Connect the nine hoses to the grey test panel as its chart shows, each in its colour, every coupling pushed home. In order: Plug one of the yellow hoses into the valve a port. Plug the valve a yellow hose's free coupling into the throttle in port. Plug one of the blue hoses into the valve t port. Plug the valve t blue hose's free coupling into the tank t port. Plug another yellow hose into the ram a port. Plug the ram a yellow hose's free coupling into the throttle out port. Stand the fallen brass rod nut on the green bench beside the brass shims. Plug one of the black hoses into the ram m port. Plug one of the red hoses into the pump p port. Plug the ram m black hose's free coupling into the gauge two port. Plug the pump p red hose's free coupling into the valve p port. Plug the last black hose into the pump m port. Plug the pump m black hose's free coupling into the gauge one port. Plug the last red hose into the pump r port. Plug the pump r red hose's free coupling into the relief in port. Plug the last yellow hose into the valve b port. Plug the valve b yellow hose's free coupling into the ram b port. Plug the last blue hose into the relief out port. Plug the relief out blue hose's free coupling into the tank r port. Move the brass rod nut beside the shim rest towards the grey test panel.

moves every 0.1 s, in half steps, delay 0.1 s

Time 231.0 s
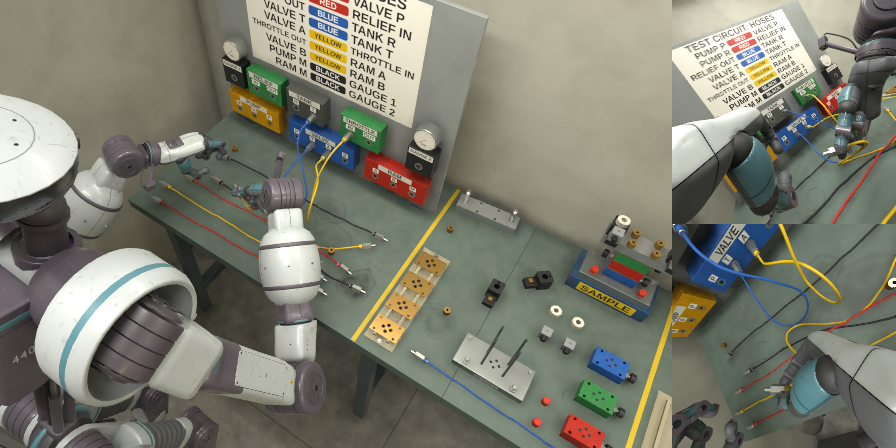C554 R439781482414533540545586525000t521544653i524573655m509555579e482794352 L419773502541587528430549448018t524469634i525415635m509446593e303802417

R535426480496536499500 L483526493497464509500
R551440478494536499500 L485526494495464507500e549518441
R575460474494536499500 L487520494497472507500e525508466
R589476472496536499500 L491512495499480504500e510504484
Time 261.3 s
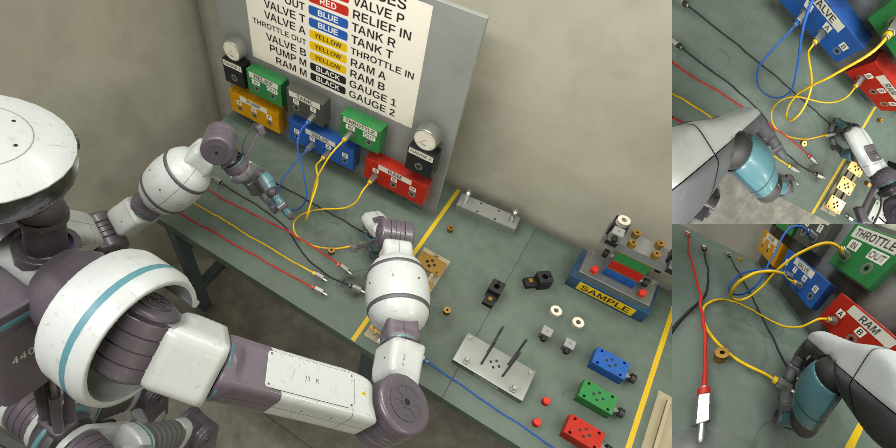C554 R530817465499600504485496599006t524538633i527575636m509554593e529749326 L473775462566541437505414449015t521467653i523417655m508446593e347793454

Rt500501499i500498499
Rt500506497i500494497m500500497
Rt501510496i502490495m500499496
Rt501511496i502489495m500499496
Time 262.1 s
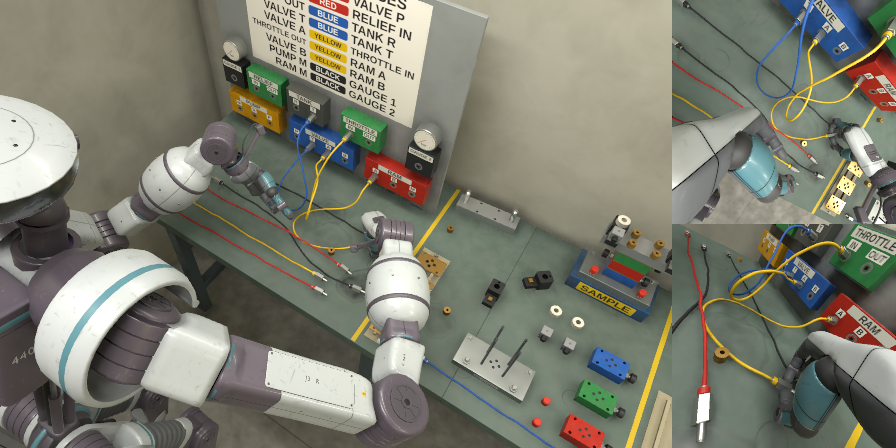C554 R530817465499600504485496599002t524540633i527572635m509554586e529750326 L473775462566541437505414449015t521467653i523417655m508446593e347793454

hold
Rt501510496m500500496
hold
R500494500t501508497i501492497m500501497
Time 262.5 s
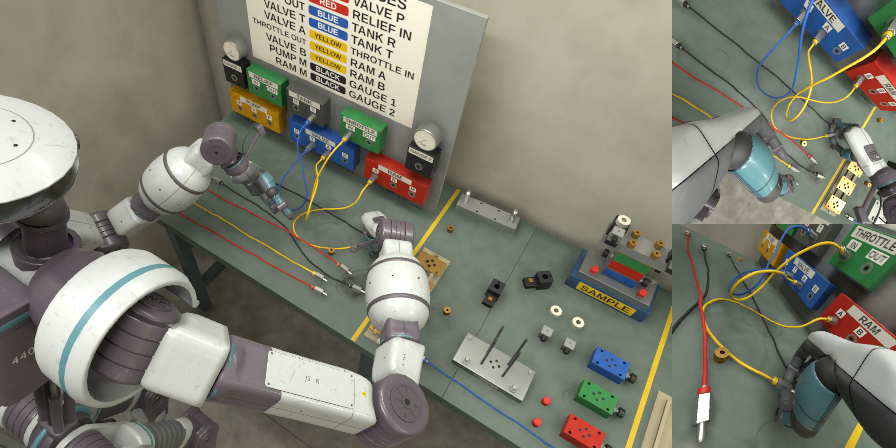C554 R530817465499600504485496599002t524540633i527572635m509554582e529749326 L473775462566541437505414449015t521467653i523417655m508446593e347793454

R500480500t501505498i501495498m500501500
R500466500t501503499i501497499m500501502
R498452498i501496498m500500504
R490452485504502499500t501504499i501495498
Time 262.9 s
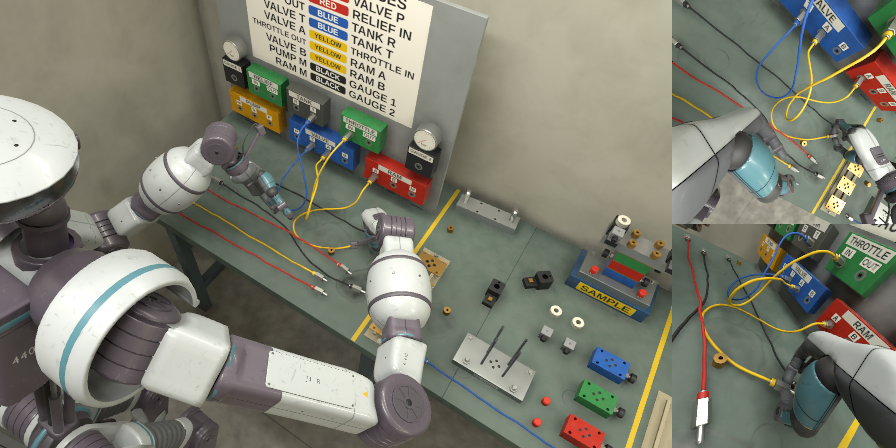C554 R530812465499600504485496599002t524541633i527572635m509555582e530748325 L473775462566541437505414450015t521467653i523417655m508446593e347793454

R472468462512504500500t500505498
R455482444518508501500t500506498i501494497
R444482442523510502500t500507498i501493497
R440472453527510502500
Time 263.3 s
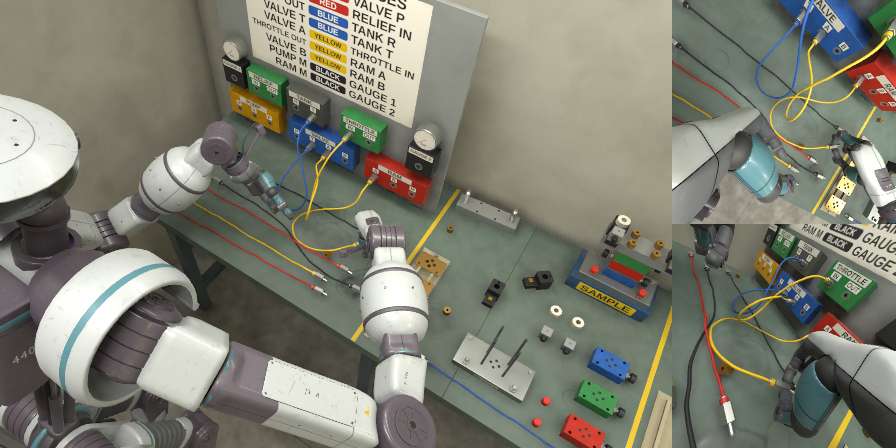C554 R523805457500599513489487599001t524541633i527571636m509555584e530744314 L473775462566541437505414450015t521467653i523417655m508446593e347793454

R438466467527510502500t501508497i501492496m500500498
R438462478527510502500t501509496i502491495 L506504497
R438458482527510502500 L520510485
R441456483526510500500t501510496i502489495m500501498 L536518470
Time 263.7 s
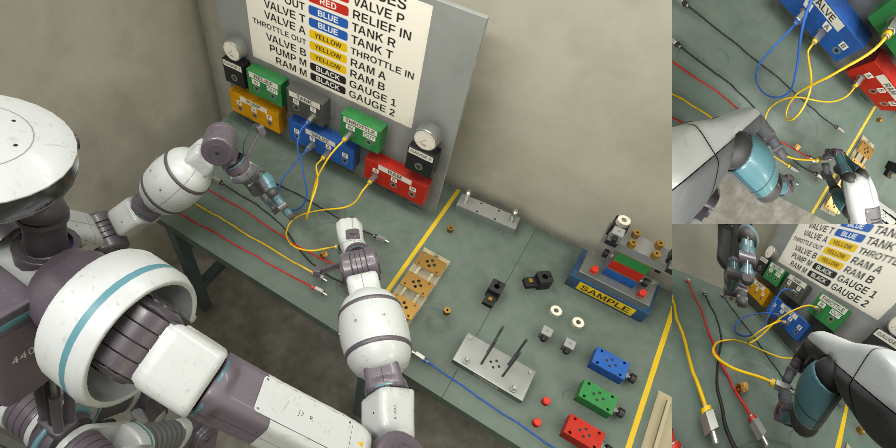C554 R510797451501595532497468595001t524542633i527571636m509555582e526742297 L473775462566541437505414450015t521467653i523417655m508446593e347793454

R441456483526510500500 L548524460e520498499
R447462486525510502500t501511495i502489494m500501498 L550526460e512490514
R458470491520508501500 L539520467e513494508
R473480494514506500500 L523514480e512500496
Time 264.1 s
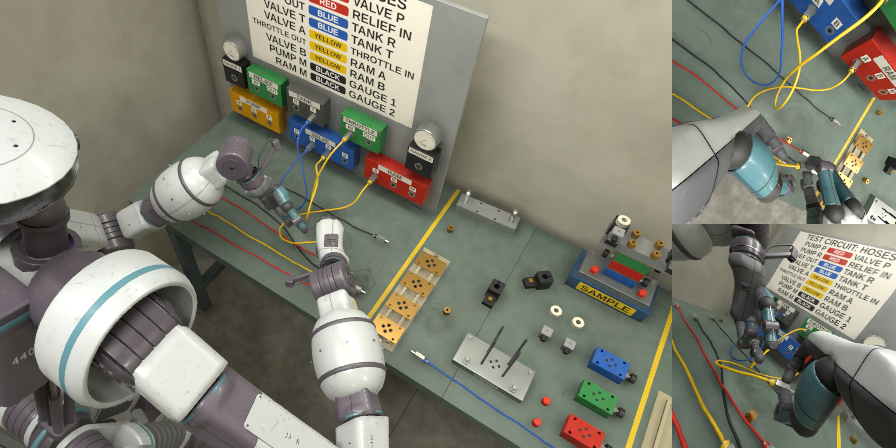C554 R499789448503588547503453588001t524542634i528571636m509556580e516751286 L482779455566541437505414449015t521467653i523417655m508446593e351793454

R488490498 L511506492
hold
hold
hold
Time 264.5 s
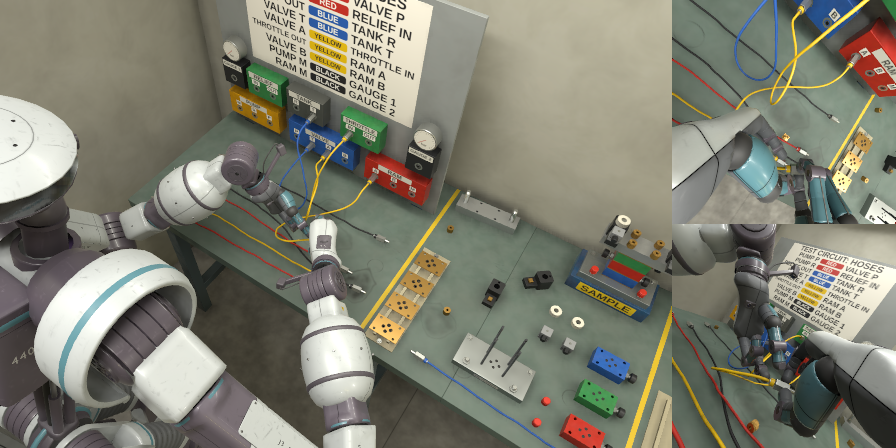C554 R496786447504585553506447585001t525542634i529571636m509556580e511756284 L485781452566541437505414449015t521467653i523417655m508446593e353793453

hold
hold
R500502498
hold
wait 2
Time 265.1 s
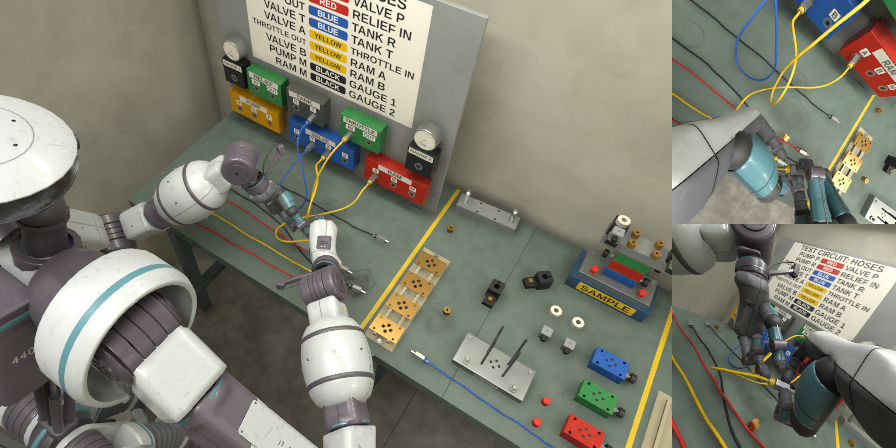C554 R496786447504585553506447585001t525542634i529571636m509556580e510756283 L485781452566541437505414449015t521467653i523417655m508446593e353793453

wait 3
L502504498497500494500
L505510495496500488500
L511516492495502485500
L515514492497502482500
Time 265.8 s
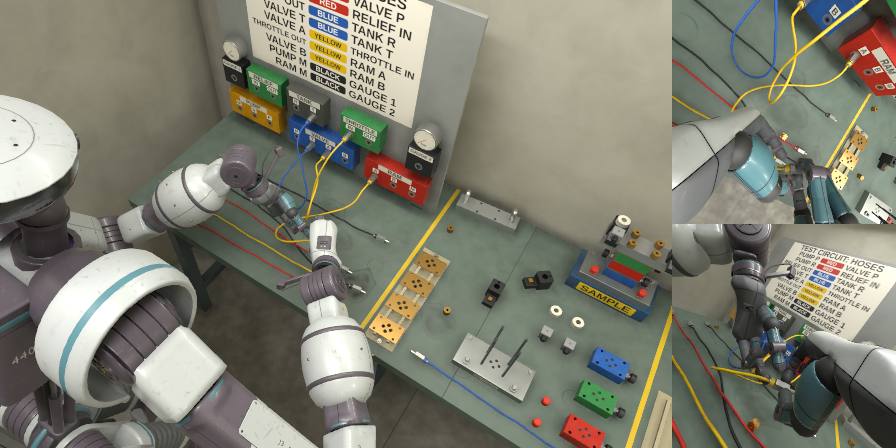C554 R496786447504585553506447585001t525542634i529571636m509556580e510756283 L486782451568536436500413451015t521467653i523417655m508446593e351794451

L518514487498500488500
L520510483e498500502
L514506486e498494514
hold
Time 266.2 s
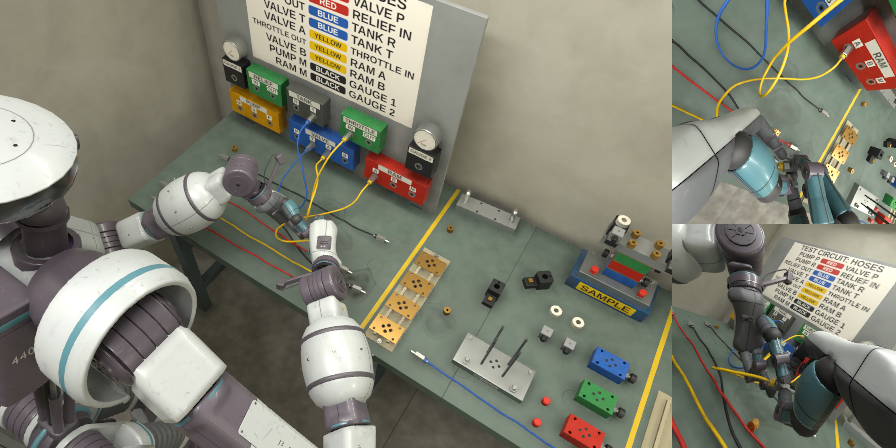C554 R496786447504585553506447585001t525542634i529571636m509556580e510756283 L490785448570531435494413452015t521467653i523417655m508446593e350796448

hold
hold
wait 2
Lt500498500i500503500
Lt500496500i500504500
